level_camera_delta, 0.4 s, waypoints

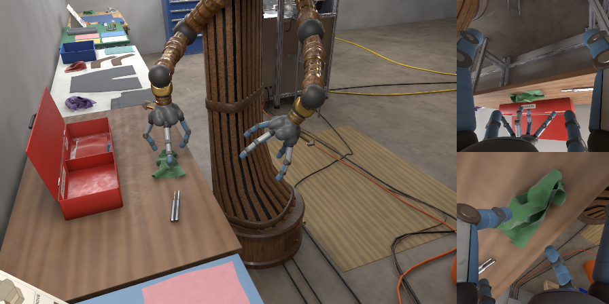R -254 653 1176, 0 100 0, 99 0 16, 85, tips 0 -59 179, 146 0 158, 0 45 179, -146 0 158. L 108 655 1086, -57 82 7, 48 40 -78, 195, tips 0 109 179, 110 0 179, 0 -110 179, -110 0 179. Base. Camera 1599, -2 51 86, 100 3 0

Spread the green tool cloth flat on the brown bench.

R502507504500498500461t500522499i500500500m500479499r501500500 L500500500t500500500i500500500m500500500r500500500 B500500500
